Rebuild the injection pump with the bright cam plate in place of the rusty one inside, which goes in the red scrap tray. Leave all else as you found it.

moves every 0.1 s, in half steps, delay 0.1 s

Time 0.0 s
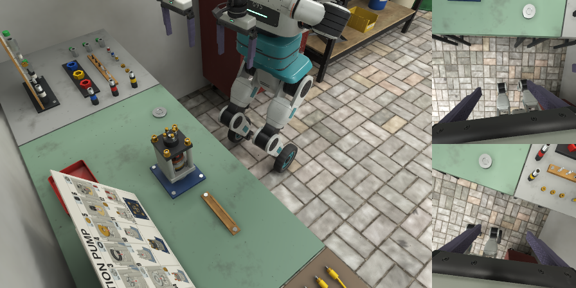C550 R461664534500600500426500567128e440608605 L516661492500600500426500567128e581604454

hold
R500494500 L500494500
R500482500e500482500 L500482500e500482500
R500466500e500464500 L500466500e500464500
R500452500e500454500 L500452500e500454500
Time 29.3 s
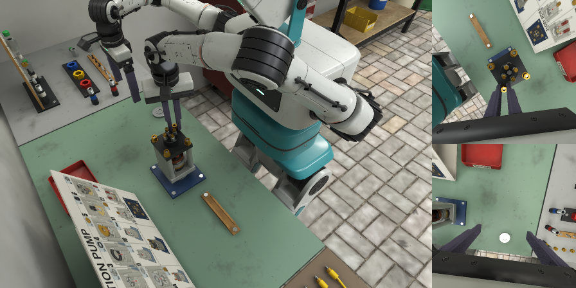C550 R424660449500600500439500580128e448608518 L468662406500600500404500471014e519570357

L502500500500502500510
L502500500500502500509
hold
hold
L500500500500508500500
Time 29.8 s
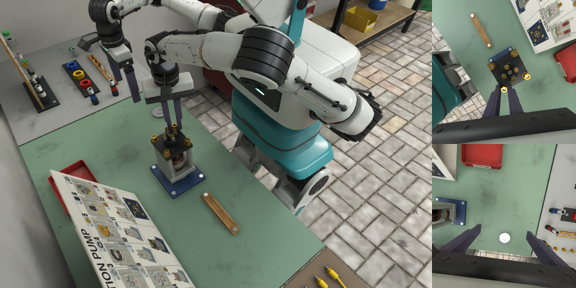C550 R424661449500600500439500580128e448608518 L468662406500600500404500471024e519570357

L498500500500548500500
L498500500500592500500e487526476
L500500500500612500500
L500500500500616500500e485532474
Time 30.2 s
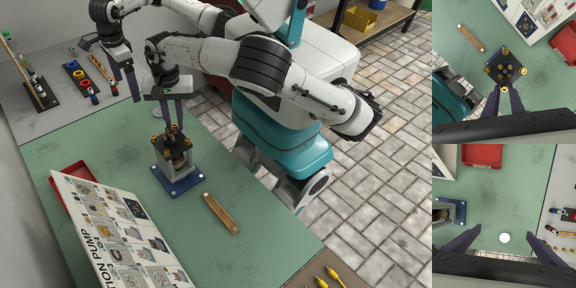C550 R424661449500600500439500580128e448608518 L468662406500600500400500506023e518573354

L500500500500616500500
L500500500500616500500e488530480
L500500500500616500500
L500500500500616500500
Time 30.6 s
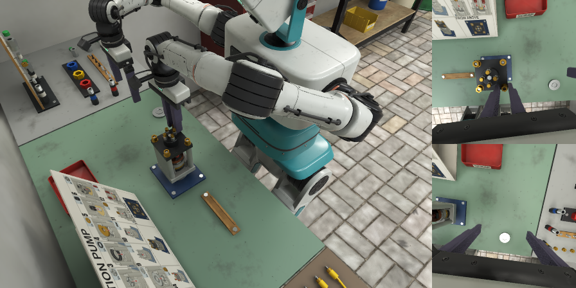C550 R424661449500600500439500580128e448609518 L468662406500600500441500581023e515581349

L500500500500616500500e489528489
L500500500498616500500
L500500500498616500500
L500500500500616500500e491524493
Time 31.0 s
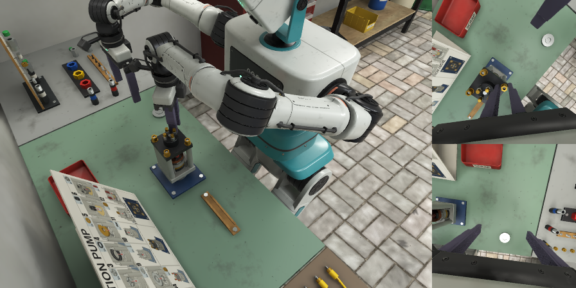C550 R424661449500600500439500580128e448609518 L468662406500600500524500597023e513587346

L500500500500616500500
L500500500500616500500
L500500500500616500500e492522497
L500500500500616500500
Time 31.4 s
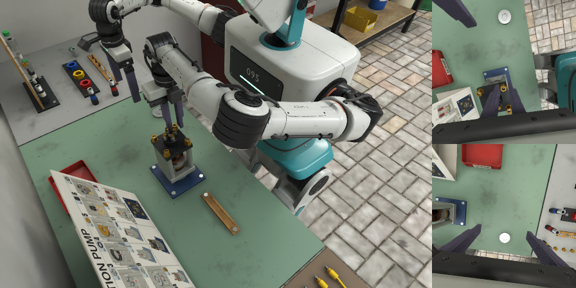C550 R424660449500600500439500580128e448609518 L468662406500600500590500544023e510593344

L500500500500616500500
L500500500500616500500e494518499
L500500500500616502500
L502500500500616502500
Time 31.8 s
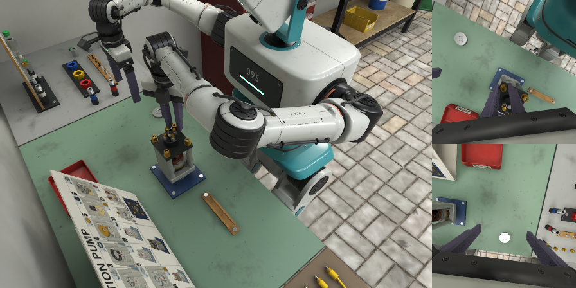C550 R424661449500600500439500580128e448609518 L468662406500600500592500460023e509598343

L500502500500616500500e496516499
L498500500500616500500
L500500500500616500500
L502500500500608500500e496512501
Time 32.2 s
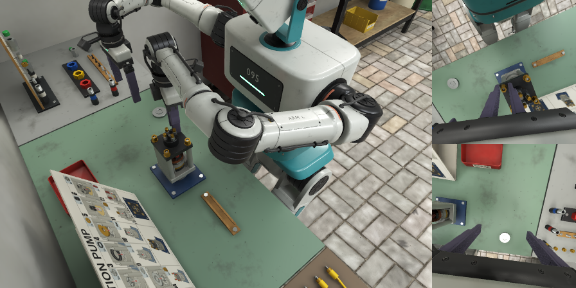C550 R424661449500600500439500580128e448609518 L468662406500600500528500404023e508602343

L500500500500568500500
L498500500500524500500
hold
hold
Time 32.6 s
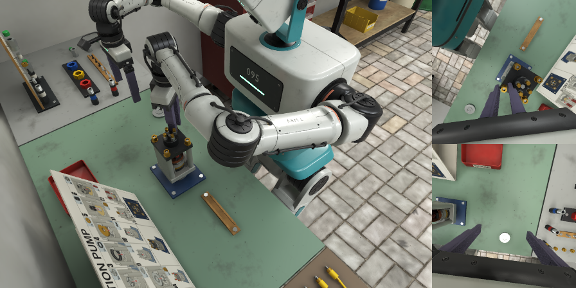C550 R424660449500600500439500580128e448609518 L468662406500600500476500403023e508604343

L502500500500500500477
hold
L500500500
hold
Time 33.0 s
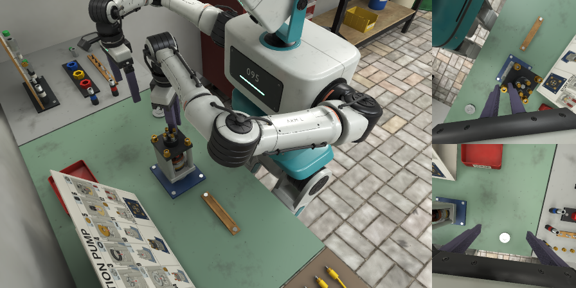C550 R424661449500600500439500580128e448609518 L468662406500600500476500403023e508604343

hold
hold
L500500500500492500500
L500500500500452500500
